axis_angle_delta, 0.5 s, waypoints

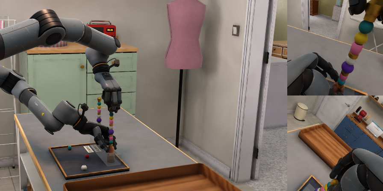R 625 -91 224, 0 -1 -100, 12 -99 0, 13, tips 17 33 123, 25 62 124, 6 62 124, -13 42 57. L 622 -84 63, 29 -65 -70, -85 -51 12, 10, tips 17 -27 123, 25 -63 125, 6 -45 64, -14 -43 56. Base. Camera 78 -1494 640, 42 88 -23, 90 -43 4

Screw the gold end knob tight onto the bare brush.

right position: -0.3 0.1 0.2; rotation: 0.00 0.01 1.00 62.9; gripper: 1.6; thumb: 0.0 -0.2 -0.1; index: 0.0 0.0 0.0; middle: 0.0 0.1 0.0; ring: 0.0 -0.1 0.0
left position: 0.0 0.0 0.0; rotation: 0.82 -0.36 0.44 0.1; gripper: 0.0; thumb: 0.2 -1.0 -0.2; index: -0.1 1.1 -0.4; middle: 0.0 0.0 0.0; ring: 0.0 0.0 0.0
